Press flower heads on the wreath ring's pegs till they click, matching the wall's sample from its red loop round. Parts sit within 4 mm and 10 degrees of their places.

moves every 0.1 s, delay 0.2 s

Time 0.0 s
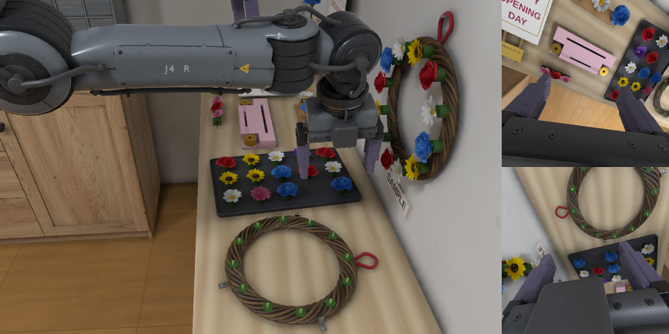C539 R541605376510599510400510498094e448544347 L504591502514599494535489407094e428499531

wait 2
R499500498500498499500
R498500496500494499500
R496500493500491498500
R495498491499488497500
R493498489498484496500e486506497
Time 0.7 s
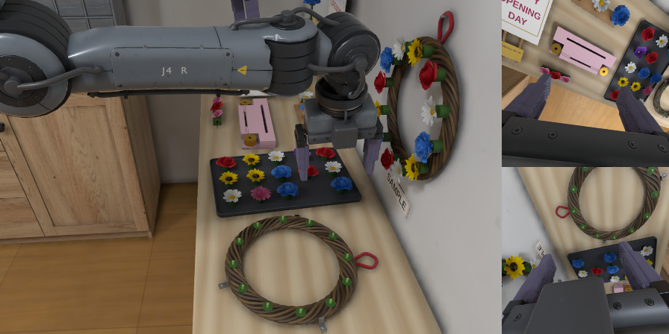C539 R540605375510599511401511492094e446545346 L504591502514599494535489407094e428499531

R492498486498481495500e482507498
R490497483498479494500e480507495
R489495479497477493500e479507493
R488494478495475493500e477506493
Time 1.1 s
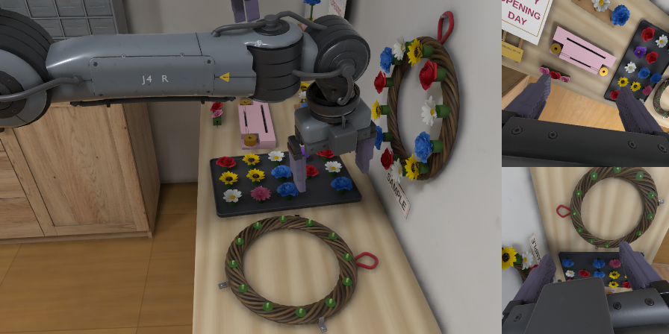C539 R537604370514598512407517467094e439548344 L504591503514599494535489407094e428499531

R486494477494474493500e476506492
R485493476493473493500e475506492
R485491474492473492500e475505492
R484489474492473493500e475504492
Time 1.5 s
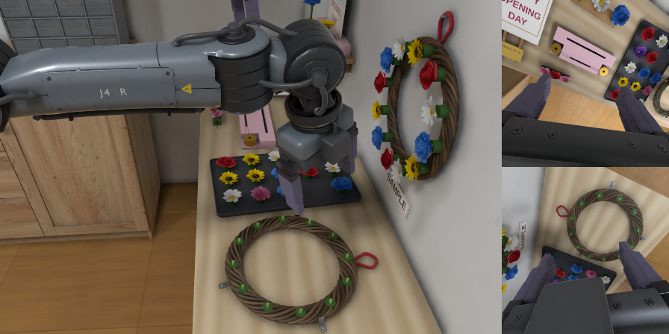C539 R531601360521597511429523433094e428551341 L504591502514599494535489407094e428499531

R484489474491474493500e476503492
R484489475490475493500e476502492
R485488478490477494500e478500493
R486489480490479495500e481500493
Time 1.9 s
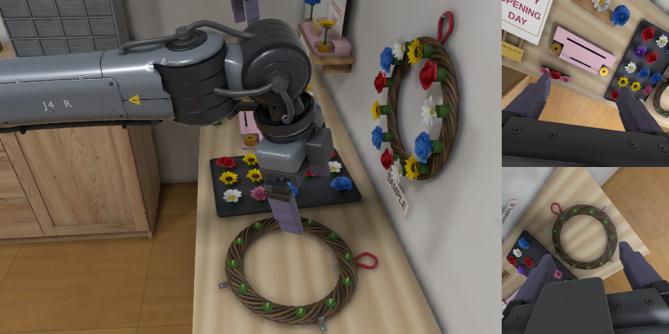C539 R524596348528596508465518408094e417552338 L504591502514599494535489407094e428499531

R488490482491482496500e483500493
R489491486493485497500
R492492488494488498500
R494494492495491498500
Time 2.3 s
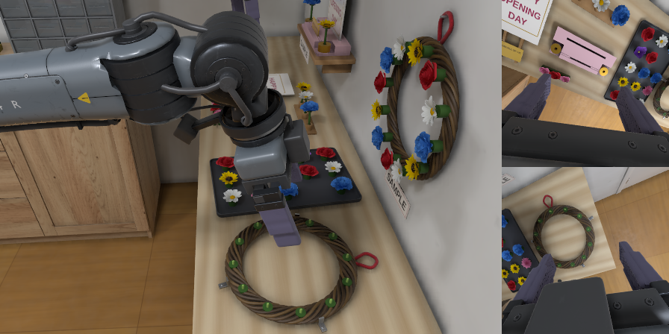C539 R518591339533594504496506400094e409552336 L503591502514599494535489407094e428499531

R496496495497495499500
R498499498499498500500
hold
hold
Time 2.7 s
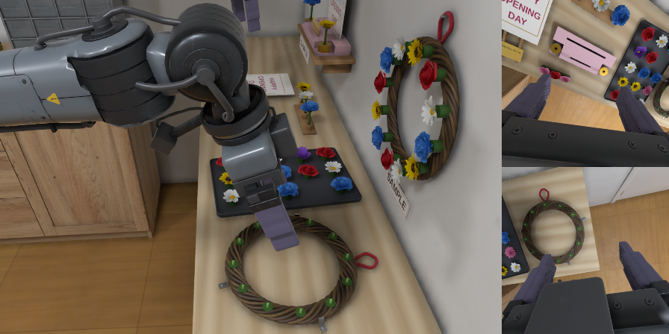C539 R515589336535594502507500400094e406552335 L503591502514599494535489407094e428499531

hold
B500502502
B502511512
B505525527
B508539542
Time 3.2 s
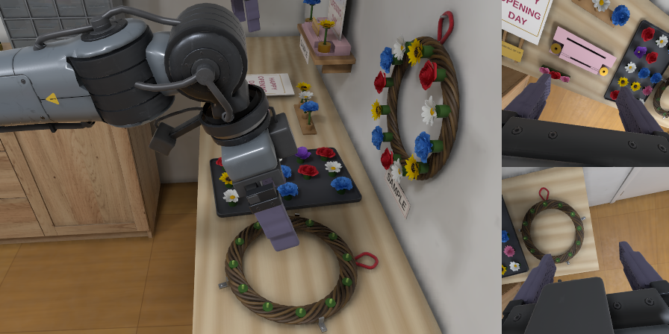C539 R515589337535594503508500400094e407552337 L503591503514599494535489407094e426499533

B509549553
B509555560
B509556562
B509553559
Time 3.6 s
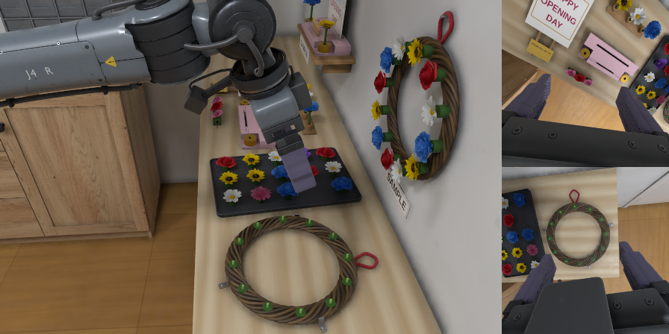C539 R524589373534594508522500402094e418552359 L488591535515599496548489413094e406499556

B508547551
B506536540
B504523526
B502509510
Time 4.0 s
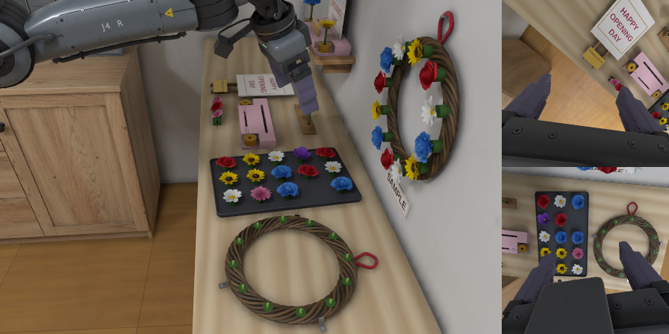C539 R527589418532594513538500408094e424552383 L464590572515599499562489422094e381499576

hold
hold
hold
hold
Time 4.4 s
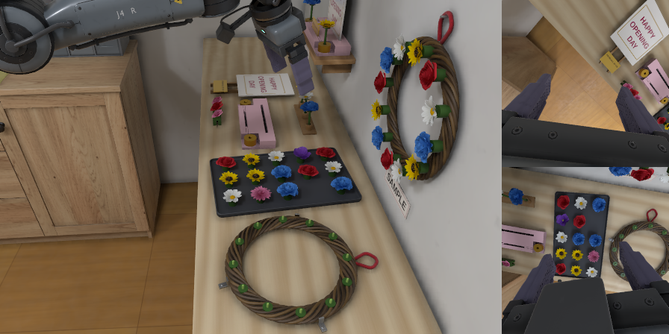C539 R526589425532594514541500409094e425552386 L459591577516599499564489424094e378499578

hold
hold
R500502500 L500502500
R500507500e500507500 L500507500e500507500
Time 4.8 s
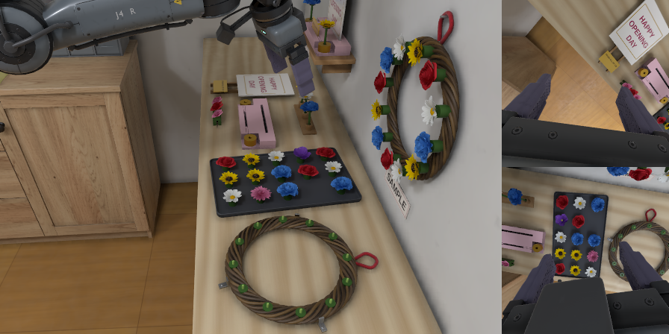C539 R526589425532594514541500409094e425552386 L459591577515599499564489424094e378499578

R500514500e500515500 L500514500e500515500
R500520500e500520500 L499520500e500520500
R500524500e500520499 L500525500e500522499
R500524500e499520499 L500525500e501522499
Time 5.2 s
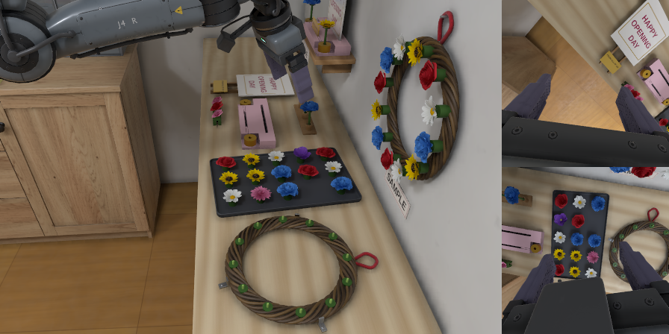C539 R526595425532594514541500409094e424557386 L459597577515599499564489424094e378505578

R500521499e499520500 L500521499e500520500
R500519501e500520501 L500518500e500519500
R500520500e500520500 L500520500e500520500
R500520500e500520500 L500520500e500520500
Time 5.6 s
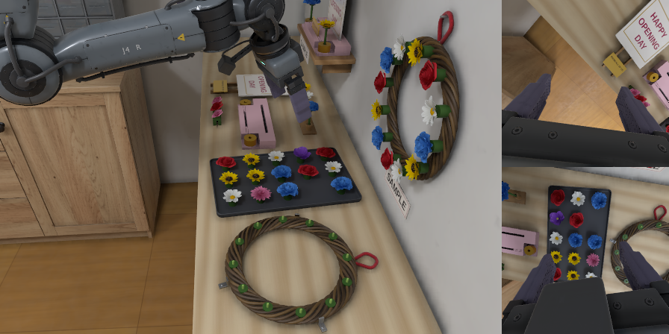C539 R526605425532594514541500409094e424566386 L459607577515599499564489424094e378515578

R500519500e500520500 L500519499e500520500
R500519500e500520500 L500519500e500519500
R500519500e500520500 L500520500e500520500
R500517500e500520500 L500517500e499519501
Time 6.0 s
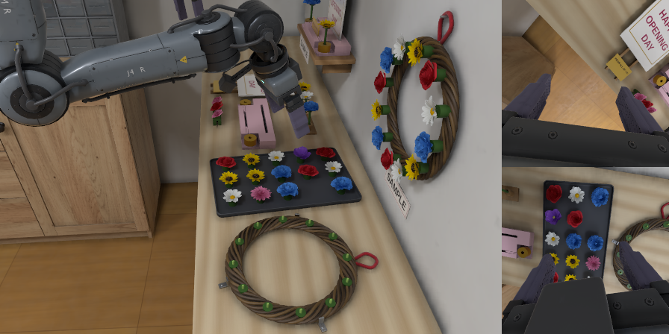C539 R526614425532594514541500409094e424575386 L459616577515599499564489424094e378524578

R500511500e501518501 L500511500e499515501
hold
hold
hold
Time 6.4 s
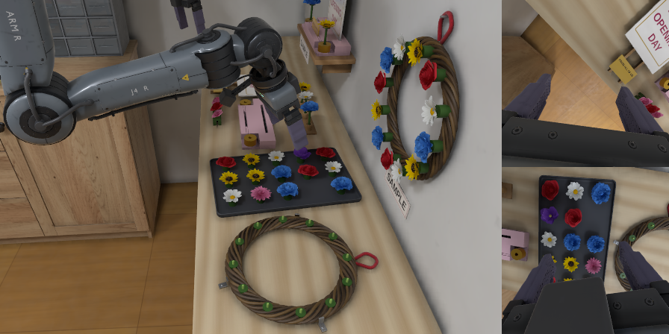C539 R526619425532594514541500409094e424582386 L459621577515599499564489424094e378530578

hold
hold
R491507501500500500460
R482513503500501500500
R473519505500502499500
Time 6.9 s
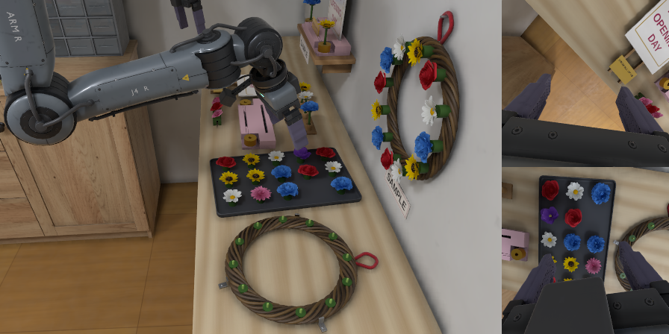C539 R526619425532594514541500409094e423582385 L459621577515599499564489424094e378530578

R469523506500502499500
R466526506501502499500
R465526507
R465526506500502500500
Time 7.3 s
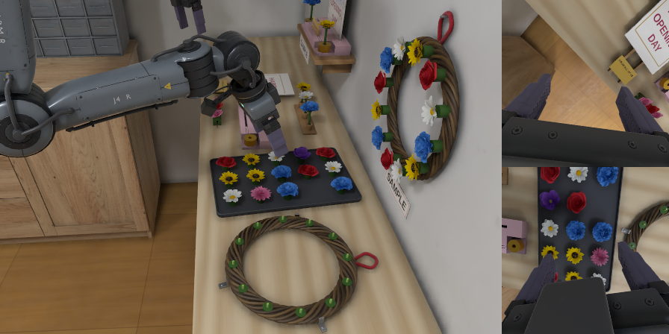C539 R514628427533593513538499408076e417579371 L459621577515599499564489424094e378530578

R468526506500502500500 L500500500
R473526505501502499500
R478525504
R487520503500501500500e499499497
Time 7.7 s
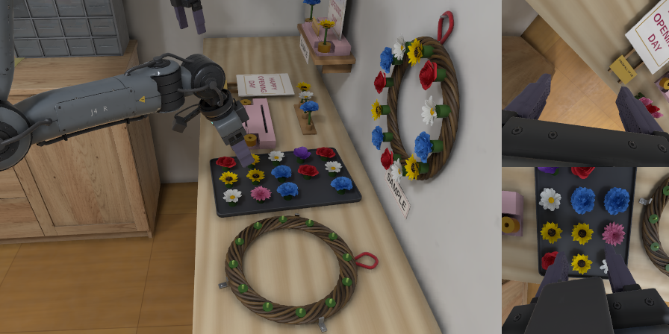C539 R499640430534593513536500407054e415576361 L459621577515599499564489424094e378530578

R495514501500501500500
R499507500
hold
hold
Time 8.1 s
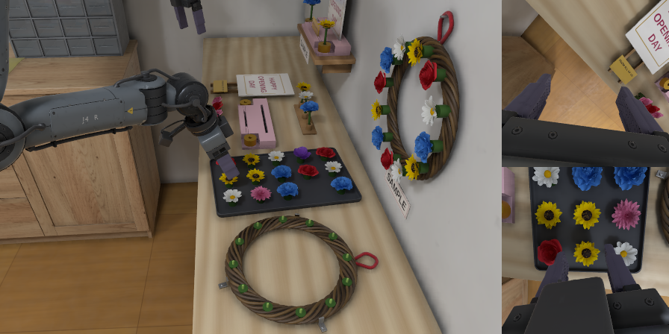C539 R494648431535593513534500406054e415576360 L459621577515599499564489424094e378530578

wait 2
R500501500
R501506501
R501516501
R501520501
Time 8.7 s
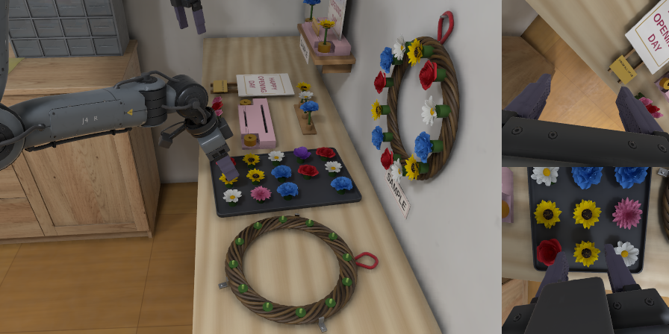C539 R494649431535593513534500406054e415576361 L459621577515599499564489424094e378530578

R500517501
R500511500500500500495
R500505500
hold
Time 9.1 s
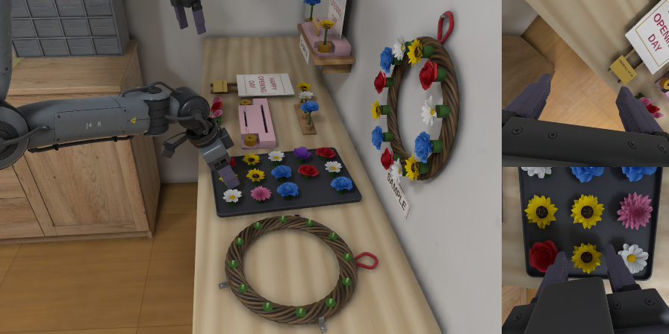C539 R494656431535593513534500406054e415577363 L459621577515599499564489424094e378530578

R500500500
R500500499500500500495
hold
R500501500500500500495
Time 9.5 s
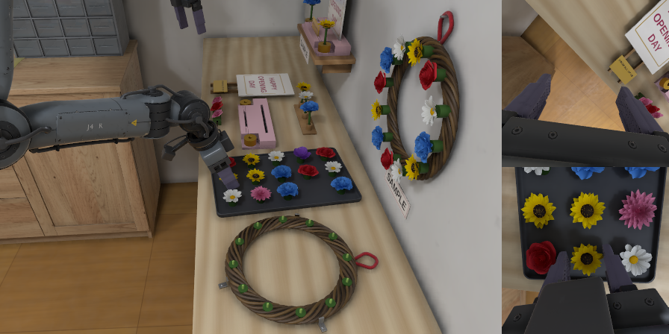C539 R494657431535593513534500406044e415577364 L459621577515599499564489424094e378530578

hold
hold
R500501500500500500495
hold
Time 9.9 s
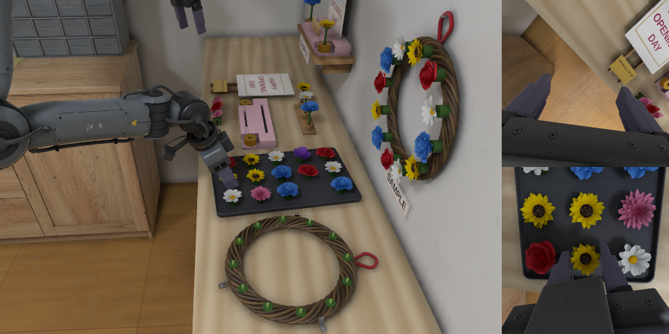C539 R494657431535593513534500406041e415577364 L459621577515599499564489424094e378530578

R500501500500500500495
R500494500
R500482500
R505470495500501500496
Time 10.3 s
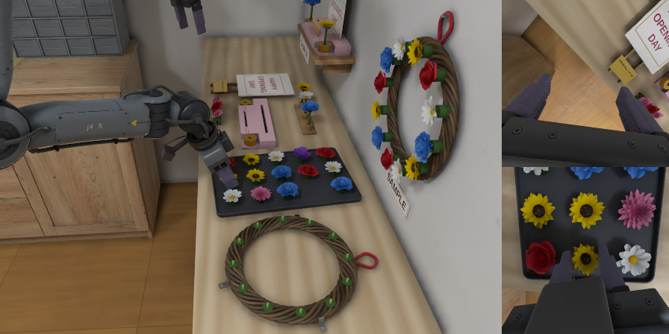C539 R494657431535593513534500406037e415577363 L459621577515599499564489424094e378530578

R514463487500502500496
R524468479500501500505
R531481472500501500500
R535492467500502500505
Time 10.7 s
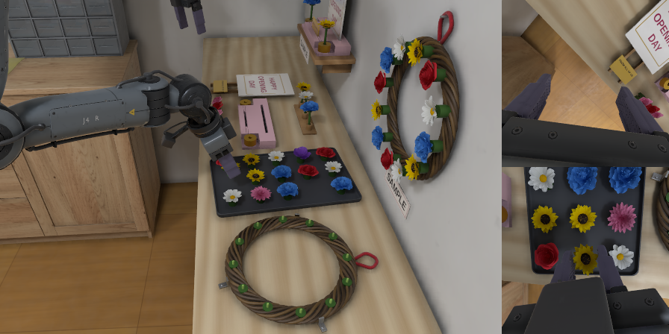C539 R498643427535593512532500405034e413576361 L459621577515599499564489424094e378530578

R537497465
R537500465500501500505
R537501465500502500500
R537500464
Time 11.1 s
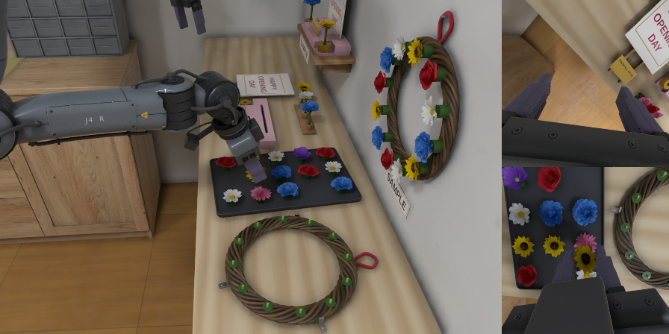C539 R514640412535593512531500405030e412578373 L459621577515599499564489424094e378530578

R537500464
R537500465500501500500
R537499465500502500500
R537500465
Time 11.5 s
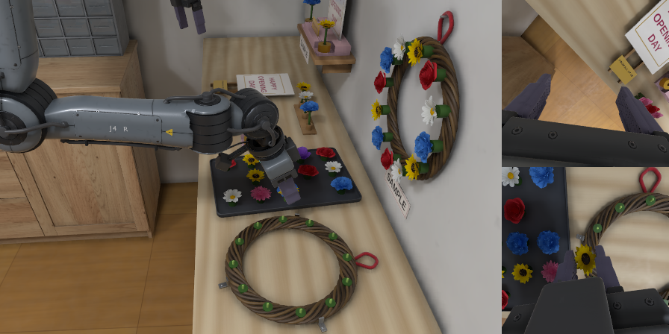C539 R530640397536593511529501404029e424582382 L459621577515599499564489424094e378530578

R537501465499502499500
R534505467
R528513472500501500500
R519517481500502500500
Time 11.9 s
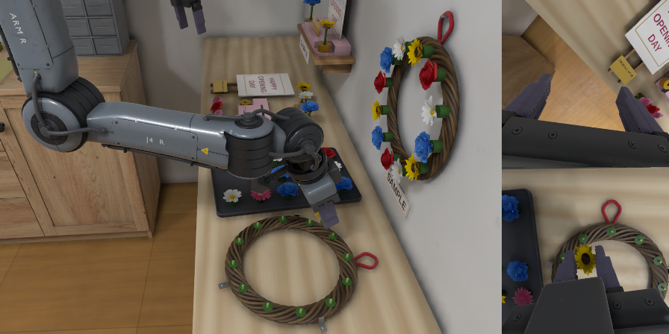C539 R547641381536593510527500404029e441582380 L459621577515599499564489424094e378530578

R508517492
R501513498
hold
hold
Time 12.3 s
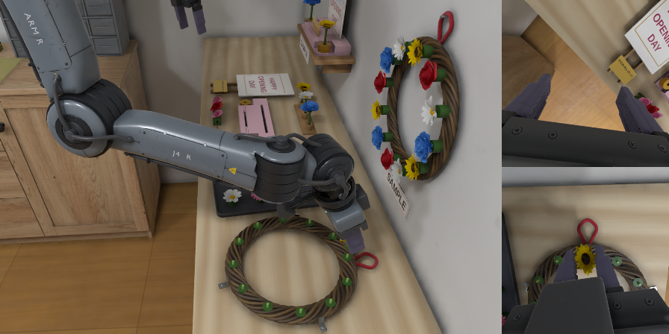C539 R554648374536593510525500403029e447580376 L459621577515599499564489424094e378530578

hold
hold
R500506501
R500510501
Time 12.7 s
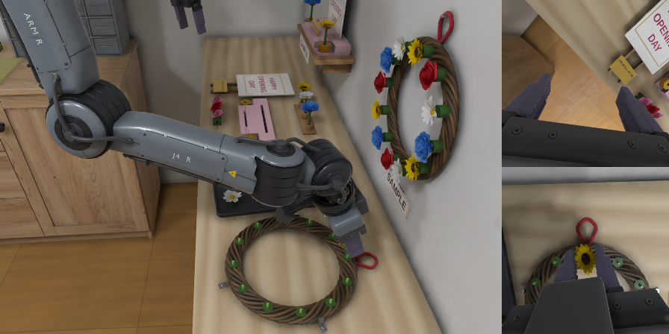C539 R554648374537593509525500403029e447580376 L459621577515599499564489424094e378530578

R501508500
R500505500
R500503500
hold
